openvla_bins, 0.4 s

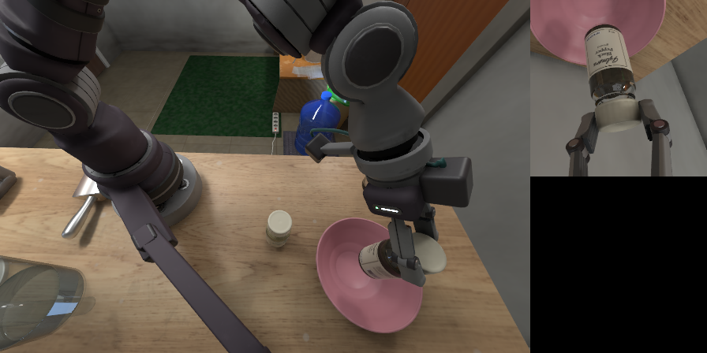R 155 73 178, 53 75 40, 64 -66 40, 38. Camera 1171, 0 -52 -85

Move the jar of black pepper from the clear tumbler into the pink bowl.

128 129 129 128 129 128 80
